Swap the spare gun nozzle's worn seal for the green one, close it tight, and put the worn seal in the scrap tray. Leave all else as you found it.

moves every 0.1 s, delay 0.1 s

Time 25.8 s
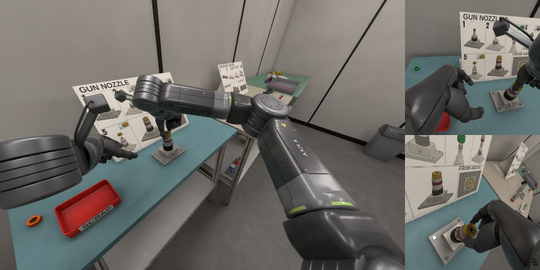C536 R471582359500600501521499598016t514524625i515567626m506543574r490540566l479539560e545542330 L451572321537574556583500445035t515488624i515419625m506456574r490459566l478461559e387544241

R501499499499471500500t502515497i502487496m500500497r500500497l500500497e525501501
R501499499500451500500t501517496i502485495l501500497
R501498499500440500500m500500497r500500497
R501499499500437500500m500500497r500500497l501501497
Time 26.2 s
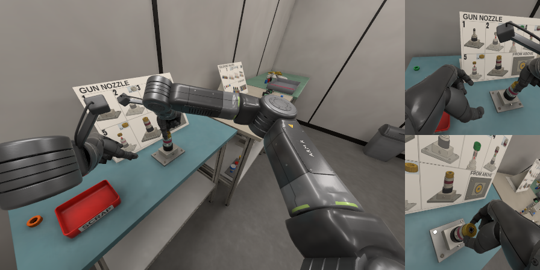C536 R471583359500600500489500599014t516525624i515566625m506543571r490540564l479539557e553543331 L450572321537574556583500445035t515488624i515419625m506456574r490459566l478461559e387545241

R501498499500440501500m500500497
R501498499500443501500t500514497m500500497r500500497
R501498499500446501500m500500497r500501497l500500498
R501498499500446501500
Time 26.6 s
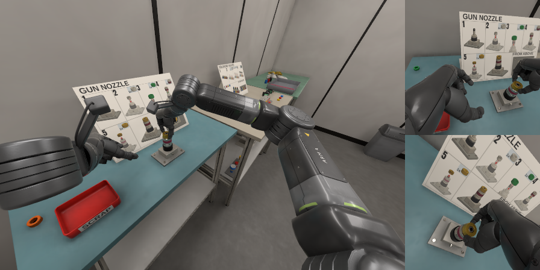C536 R471583359501600500421501561014t516527624i515567625m507543568r490540561l479540555e566550330 L450572321537574556583500445035t515488624i515419625m506456574r490459566l478461559e387545240

R501498499499444501500i503484496m500500497r500501497l500500498
R500498499499443500500
R500498499499442500500
R500499499500439501500t499512496m500501498r500501499l500501499e447498503
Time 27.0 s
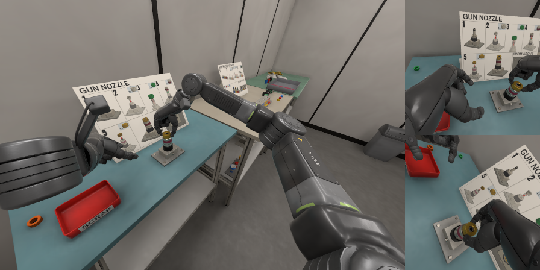C536 R471582359501600500400501493013t516527624i515568626m507543565r490541557l479540552e561555331 L450572321537574556583500445035t515488624i515419625m506456574r490459566l478461559e387545240

R501499499499448501500t499507498i501490498m500501499
R501498499500470501500t500501500i500499500m500500501r500500501l500500501
R501498499500491500500t501499500i500501500r500499501l500499501
Rt500499500i500502500
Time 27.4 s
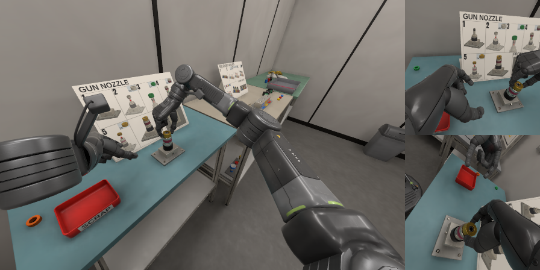C536 R471582359499600500424499434015t515527624i515568626m507544563r490542557l478541552e545554331 L451572321537574556583500445035t515488624i515419625m506456574r490459566l478461559e387544240

R501499499500513499500t500498500i500502500
R500499499501534499500t500497500i500502500e535500501
R500499499501552500500t500495500i500504499m500500503r500500502l501500502
R501498498500558501500i500502499m500500506r500499504l501499503
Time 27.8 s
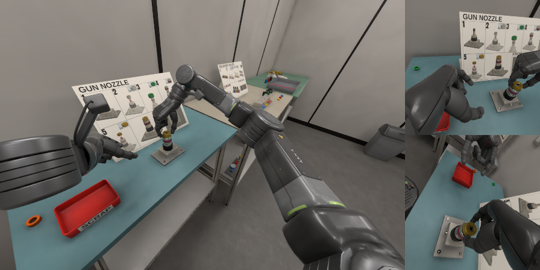C536 R471582359501600500414501449018t516525624i515571626m507544565r490541558l478540553e551554332 L451571321537574556583500445035t515488624i515419625m506456574r490459566l478461559e387544240

R501499497500557501500m500500506l501499505
R499498498500555501500t499499500m500500506r500498503e525485495
R498498498500554501500r500500502l500500503
R499498498500553501500r500500502
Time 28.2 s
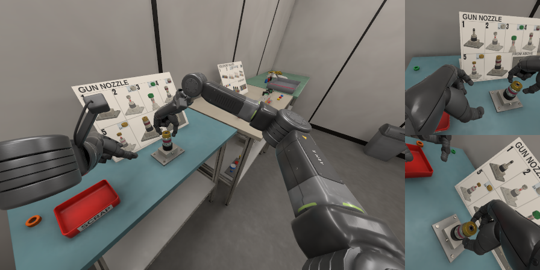C536 R471582359501600500402501522023t516521624i515573625m507543571r491540562l479538557e566551330 L450571321537574556583500445035t515488624i515419625m506456574r490459566l478461559e386544240

R500499498500554500500r500500502e490493501
R499498499501556500500m499500501l500500501
R499499499500559500500r500500502
R499499499500562500500t500505500i500496500m500500501r499501502
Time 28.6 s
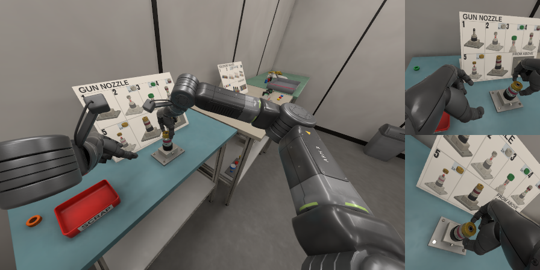C536 R471582359500600500441501580023t515521624i515573625m507543574r491539564l479539559e564547330 L450572321537574556583500445035t515488624i515419625m506456574r490459566l478461559e386544241

R499498499500563500500e447488500
R500498498501550499500t500505500
R500498498501527499500t501499500i500496500
R501499499500508499500t501499500i500496500
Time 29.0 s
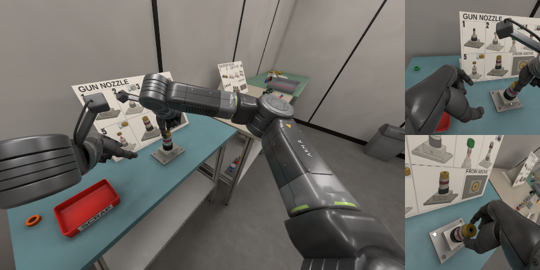C536 R471581359499600500514500599018t514524624i515570625m507543574r490540566l479539559e547542330 L451571321537574556583500445035t515488624i515419625m506456574r490459566l478461559e387544240

R501499499499500499500i500496500
R501500499499486499500i500496500
R500499499499464499500t500503500i500498500e532503501
R501499499500446500500t501508498i501493498m500500498r500500498l500501499
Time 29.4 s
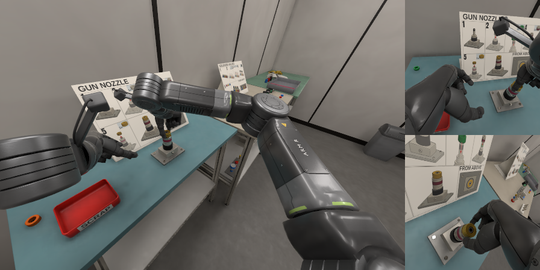C536 R471581359500600500516500599018t515523625i515568625m507543574r490540566l479539559e546542330 L451571321537574556583500445035t515488624i515419625m506456574r490459566l478461559e387544240

R501498498500439501500t501512497i502490497m500500497r500500497l501500497
R501499498500439501500t501512497i502489497m500500497l501501497
R500499499500441501500t499511498i502487497m500500497r500500497e530515498
R500499499500443501500t499511498i502486496m500500497r500500497l501501498
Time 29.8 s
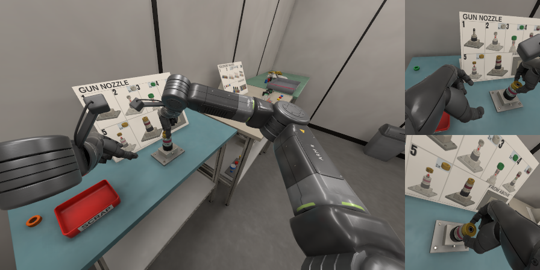C536 R471582359501600500445501583014t516526624i516567625m507543572r490540564l479539557e562547330 L450572321537574556583500445035t515488624i515419625m506456574r490459566l478461559e386544240

R500498499500444501500m500500497l500500498
R501499499500445501500m500500497r500500497l500500498
R501499499499444500500
R501499499499443500500m500500497r500501497l500501498
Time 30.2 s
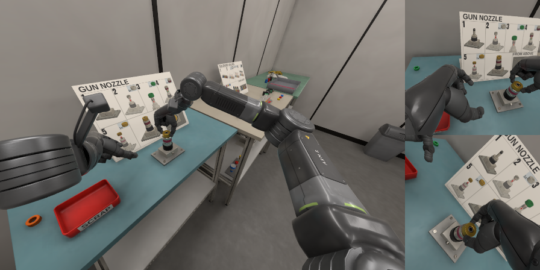C536 R471582359501600501403500524014t516526624i516567625m507543568r490540561l479540555e566552330 L451571321537574556583500445035t515488624i515419625m506456574r490459566l478461559e387544240

R501499499499441500500
R501499499499440501500m500500497r500501498l500501498e444497501
R501498498499453501500
R501498498m500501498r500501498
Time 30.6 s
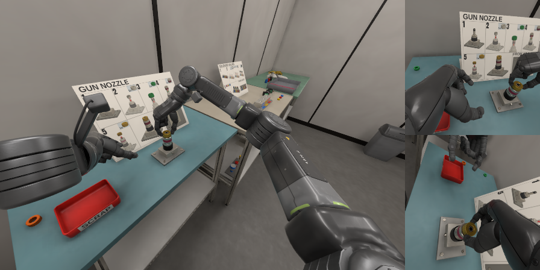C536 R471582359500600500413500450013t516527624i516568625m507543565r490541558l478541552e551555332 L451571321537574556583500445035t515488624i515419625m506456574r490459566l478461559e387544240

R501499498500493500500
hold
hold
R501499499500501499500t500506499i501490498r500501500
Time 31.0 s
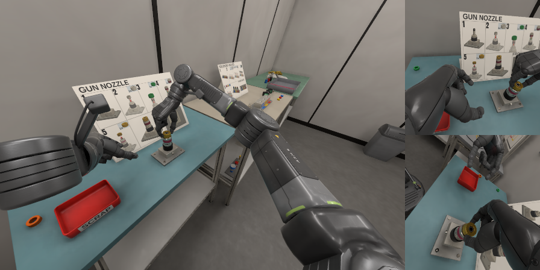C536 R471582359499600500426500433014t515527624i516567625m507544563r490542556l478541552e544554331 L451572321537574556583500445035t515488624i515419625m506456574r490459566l478461559e387544240

R501499499500502499500t500501500i500498500r500501500
R501499499500502500500t500499500i500501500r500499500
R501499499500506500500t500499500i500501500r500499500
R501499499500525500500t500498500i500502500
